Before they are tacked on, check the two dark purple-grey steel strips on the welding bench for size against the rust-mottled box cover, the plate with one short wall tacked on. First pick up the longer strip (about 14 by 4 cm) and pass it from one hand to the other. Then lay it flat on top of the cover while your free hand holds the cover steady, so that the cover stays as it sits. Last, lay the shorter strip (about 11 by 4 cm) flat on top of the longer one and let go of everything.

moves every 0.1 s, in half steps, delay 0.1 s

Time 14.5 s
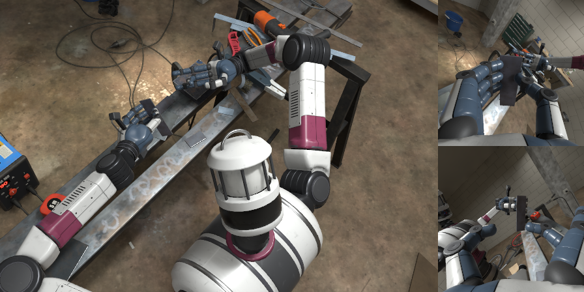C558 R506767469430478432434555551046t500467629i523603629m500531631r477603629e575720464 L477766443530519593581444485019t500515644i523478646m500478646r477478646e420758320

R484504474e495494497 L534488527531520492500
R482504470e493494497 L530488528531520492500
R482506470e495494497 L530490528529520490500
R482504472 L530488526521516491500
R487504478 L528490526511510494500
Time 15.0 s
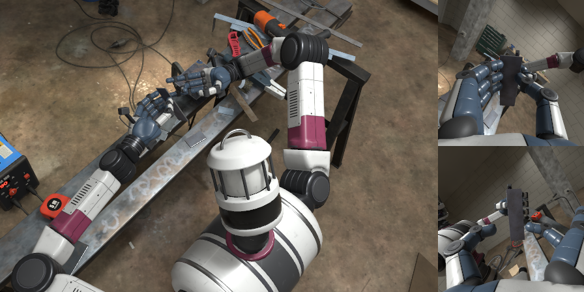C558 R502768462430478432434555551046t500467629i523603629m500531631r477603629e574719463 L486762450547494588572445458019t500515644i523478646m500478646r477478646e424773327

R490502483 L522488523506504497500
R492502487 L517492518
R494502489 L509496509
R495502491
hold
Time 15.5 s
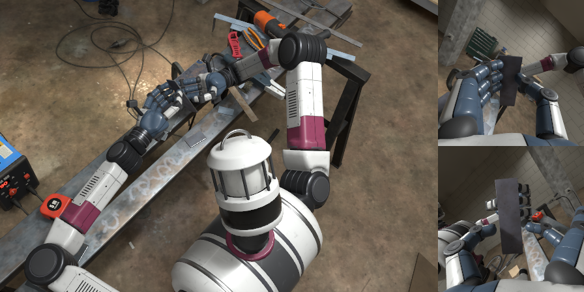C558 R499769458430478432434555551046t500467629i523603629m500531631r477603629e572718462 L491760455550488586569446452019t500515644i523478646m500478646r477478646e428776333

hold
hold
Rt500504500m500495500
hold
Rt500503500m500495500
Rt500506500m500495500
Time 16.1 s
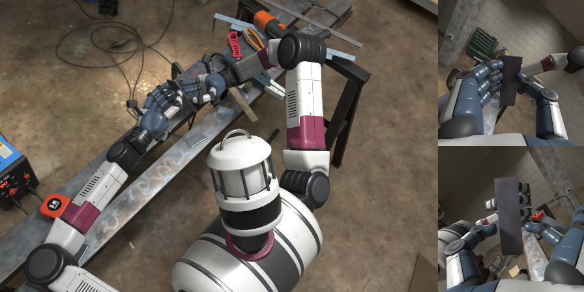C558 R498769457430478432434555551040t500470629i523603629m500528631r477603629e572718462 L491760455550488586569446452019t500515644i523478646m500478646r477478646e428776333

Rm500495500
Rm500495500
Rt500499499m500495500
Rt500499499m500499500
Rt500502498i500498502m500495498r500498502
Ri500495504r500495504 L500500502
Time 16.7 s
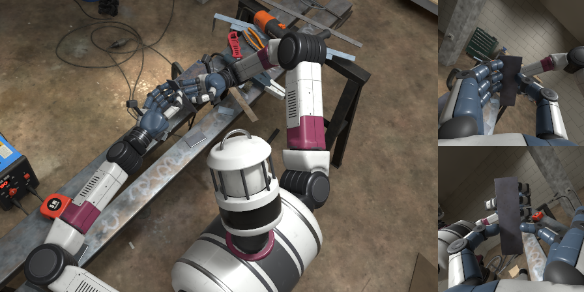C558 R498769457430478432434555551032t500473629i523603629m500522631r477603629e572718462 L491760455550488586569446452019t500515644i523478646m500478646r477477646e428776333

Rt500504499i500494505m500494498r500494505
Rt500505499i500494505m500493497r500494505
R500500498i500494505m500492497r500494505
Rt500506498i500494505m500491496r500494505
Ri500493505r500493505
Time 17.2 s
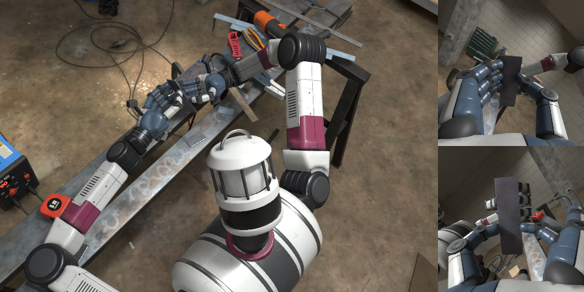C558 R498769457430478432434555551031t500473629i523595636m500522631r477595636e572718462 L491760455550488586569445452019t500515644i523478646m500478646r477477646e428776333

Ri500494504r500493504
hold
Ri500496503r500495503
Ri500495503r500493504
Ri500497502r500493504
Ri500500499r500496502
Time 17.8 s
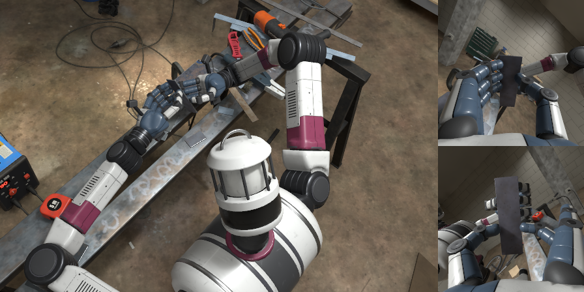C558 R498769457430478432434555551031t500473629i523587641m500522631r477585642e572718462 L491760455550488586569445452019t500515644i523478646m500478646r477477646e428776333

Ri500500499r500497501
Ri500499500 Lt500493498i500502500m500502500r500501500
Ri500495503r500498501 Lt500519507i500482505m500483505r500483505
Ri500494503r500498501 Lt500550505i500461504m500461504r500460504
Lt500559500i500453499m500452499r500453500
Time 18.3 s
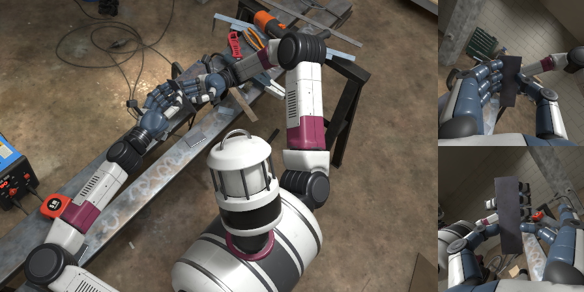C558 R498769457430478432434555551031t500473629i523584642m500522631r477579644e572718462 L491760455550488586569446452022t500515645i523475648m500475648r477475647e428776334

Li500467496m500467496r500467496
Lt500526493i500480495m500480495r500481495
Lt500513496
Lt500506498
hold
